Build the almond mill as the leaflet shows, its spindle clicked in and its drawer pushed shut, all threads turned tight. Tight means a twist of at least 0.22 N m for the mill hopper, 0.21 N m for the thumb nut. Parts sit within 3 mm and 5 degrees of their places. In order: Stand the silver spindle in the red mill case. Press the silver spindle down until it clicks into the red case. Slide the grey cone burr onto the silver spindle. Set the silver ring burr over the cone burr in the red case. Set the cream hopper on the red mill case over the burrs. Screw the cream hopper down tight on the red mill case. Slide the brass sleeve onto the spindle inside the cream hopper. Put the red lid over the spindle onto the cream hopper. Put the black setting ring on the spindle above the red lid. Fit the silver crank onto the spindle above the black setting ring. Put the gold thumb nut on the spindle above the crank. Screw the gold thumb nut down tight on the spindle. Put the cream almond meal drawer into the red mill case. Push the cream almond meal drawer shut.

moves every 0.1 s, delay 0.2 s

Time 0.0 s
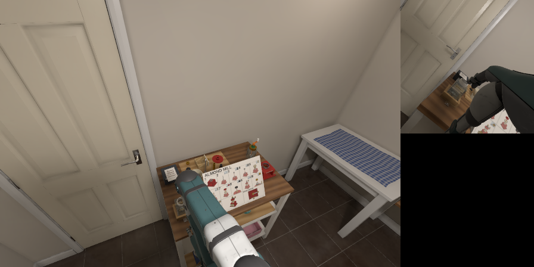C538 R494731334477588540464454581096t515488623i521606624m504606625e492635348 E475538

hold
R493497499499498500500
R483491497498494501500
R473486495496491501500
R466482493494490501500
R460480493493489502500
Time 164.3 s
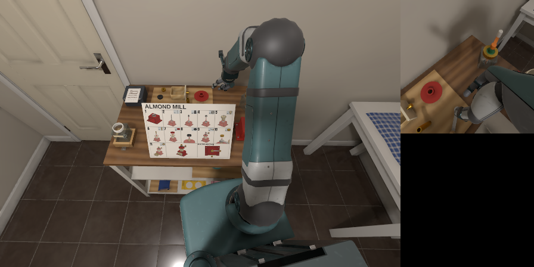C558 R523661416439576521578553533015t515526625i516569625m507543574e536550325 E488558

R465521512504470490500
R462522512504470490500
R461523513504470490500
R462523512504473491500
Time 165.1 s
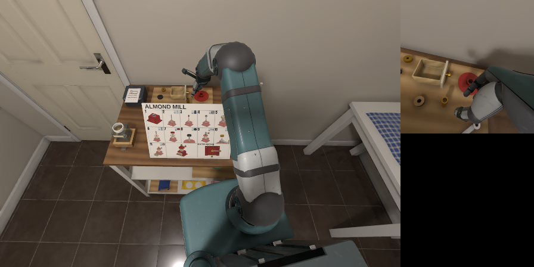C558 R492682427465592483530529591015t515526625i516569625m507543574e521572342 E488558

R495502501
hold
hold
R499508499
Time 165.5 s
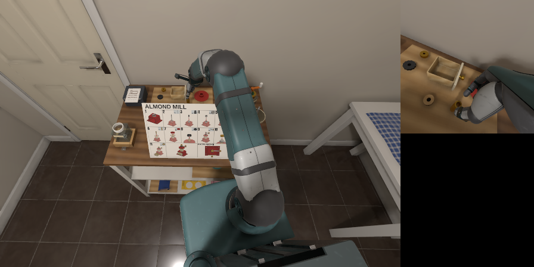C558 R486685428470593481521526594015t515526625i516569625m507543574e519575343 E488558

R498515499
R498517499
R499515500
R499513500
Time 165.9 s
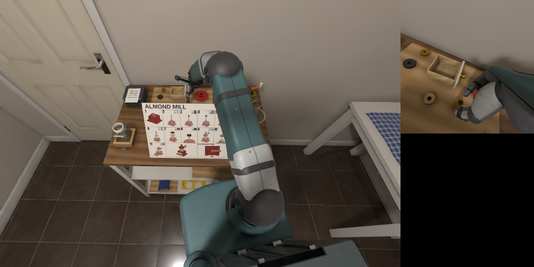C558 R486689428469593481521526594015t515526625i516569625m507543574e518578344 E488558

R500510500
R500506499
hold
R500500500
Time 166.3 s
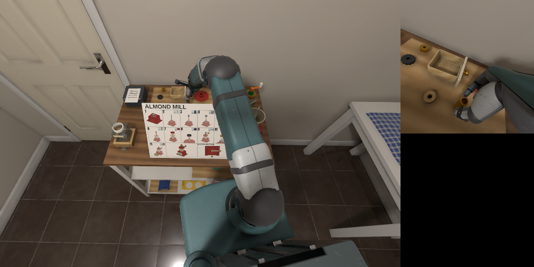C558 R486694428469593481521526594015t515526625i516569625m507543574e518581345 E488558

hold
Rt500506500i499496500
hold
Rt500506500
Rt500505500i500496500
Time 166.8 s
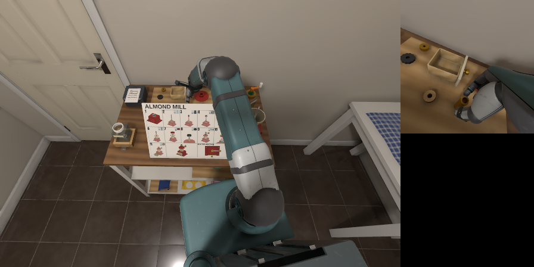C558 R485695428469593481521526594014t515526625i515568625m507543574e517581345 E488558

Rt500505500i501496500
Rt500505500i501496500
Rt500503499i500498499
Rt500505498i500495499m500500497
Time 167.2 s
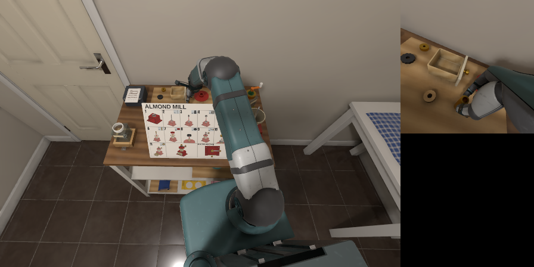C558 R485695428469593481521526594006t515533625i515564626m507543574e518581345 E488558

hold
Rt501506498i501493499m500500497
R500498500m500500497
R500491500m500500497
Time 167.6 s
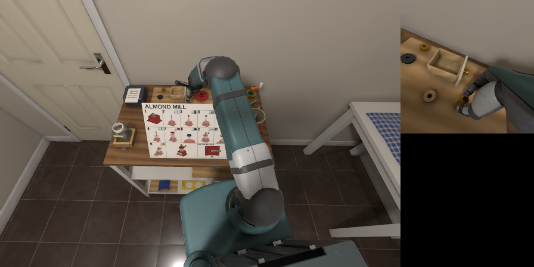C558 R485695428469593481521526594005t515534624i515563626m507544572e518581345 E488558

R500482500
R502474498m500500497
R507468496
R518468491500502500500
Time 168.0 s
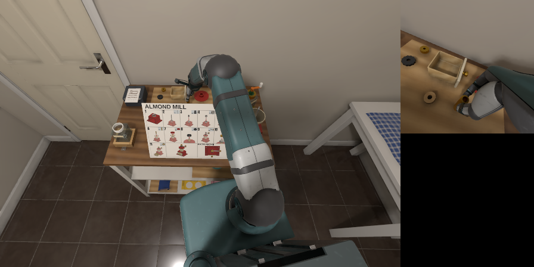C558 R486689428469593481521526594004t515534624i515563626m507544569e518576343 E488558

R530470485500505500500
R537473481499506500500
R540476479499506500500
R541478479500506500500
